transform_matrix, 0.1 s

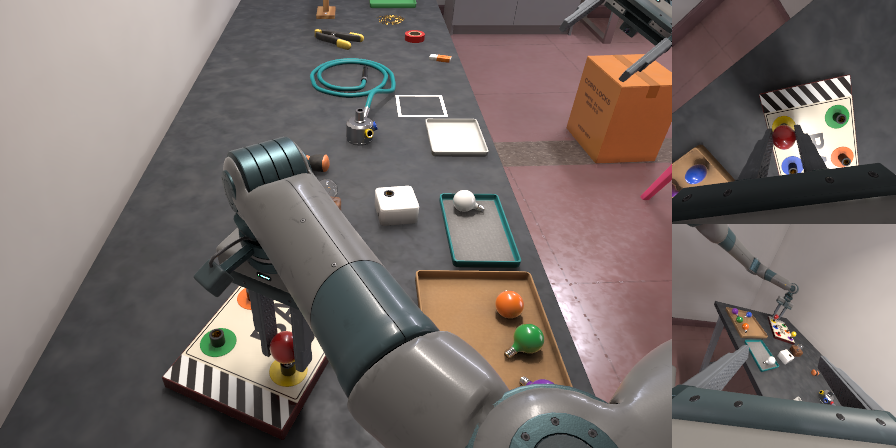R 603 -106 253, 0 97 -26, 91 11 41, 128. L 522 625 62, 0 0 -100, 91 40 0, 39. Camera 151 827 603, 62 -47 -63, -61 -79 -1
right matrix: -0.419 0.908 0.003 0.603 0.235 0.105 0.966 -0.106 0.877 0.405 -0.258 0.253; gripper: 0.128
left matrix: -0.404 0.915 -0.004 0.522 0.915 0.404 0.000 0.625 0.002 -0.004 -1.000 0.062; gripper: 0.039

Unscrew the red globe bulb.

right matrix: -0.420 0.908 0.004 0.603 0.235 0.105 0.966 -0.106 0.877 0.407 -0.257 0.254
left matrix: -0.873 0.488 0.001 0.522 0.488 0.873 0.003 0.625 0.001 0.003 -1.000 0.062; gripper: 0.033
